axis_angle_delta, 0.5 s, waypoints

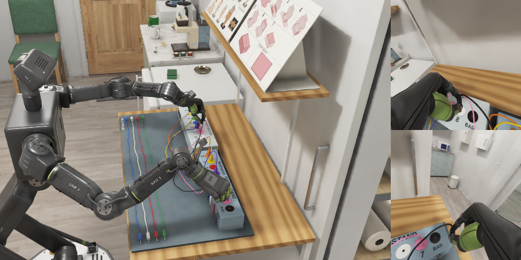R 675 -423 172, 32 20 -92, 71 -70 9, 0, tips 15 36 124, 16 58 126, 6 45 62, -10 43 56, -22 42 51. L 699 70 187, 31 -19 -93, -71 -70 -10, 0, tips 14 -38 124, 19 -58 126, 7 -45 62, -10 -43 56, -22 -42 51. Base. Camera 342 -1471 1148, 18 82 -54, 98 -20 2

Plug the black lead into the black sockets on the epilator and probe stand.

right position: 1.9 0.0 -3.1; rotation: 0.81 -0.40 -0.42 15.6; gripper: 0.0; thumb: 0.2 1.2 -0.4; index: 0.2 -1.2 -0.4; middle: 0.0 0.0 0.0; ring: 0.0 0.0 0.0; little: 0.0 0.0 0.0
left position: 2.4 -0.3 -4.5; rotation: -0.82 -0.41 0.40 16.1; thumb: 0.2 -1.6 -0.6; index: -0.1 1.7 -0.7; middle: 0.0 0.0 0.0; ring: 0.0 0.0 0.0; little: 0.1 0.1 0.0
base: 0.0 0.0 0.0
